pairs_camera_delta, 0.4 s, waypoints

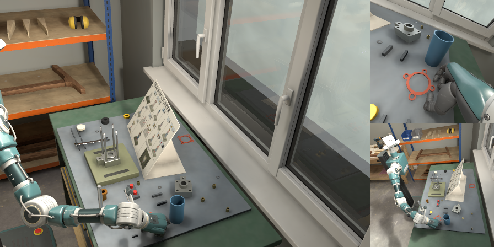R -117 401 1422, -12 63 77, 96 -12 25, 17, tips 17 24 106, 17 69 108, 6 43 75, -10 40 66, -22 39 60. Base. Camera 1920, 6 -83 -56

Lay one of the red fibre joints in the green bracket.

position x=-1 y=+0 z=+1 rotation rx=-0.3 ry=-0.4 rz=+0.5 grip=-8 thumb thumb_x=+0 thumb_y=+5 thumb_z=+0 index index_x=+1 index_y=-6 index_z=+0 middle middle_x=+0 middle_y=+0 middle_z=+0 ring ring_x=-1 ring_y=+0 ring_z=+0 little little_x=+0 little_y=+0 little_z=+0 | base forward=+0 left=+0 turn_left=+0.0
